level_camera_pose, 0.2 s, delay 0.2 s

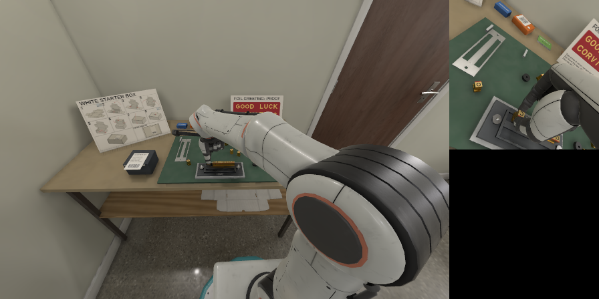R -77 511 537, 0 99 -11, 5 11 99, 0, tips 21 52 176, 23 82 178, 10 63 89, -14 60 80, -31 60 72. Base. Head -3 40. Camera 590, 0 64 77, 100 0 0
R481628384500599489505511599000t500500500i500500500m500500500r500500500l500500500 B500500500 E500500

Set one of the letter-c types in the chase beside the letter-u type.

R482629384500600492503508600000t502513496i502487496l501499501
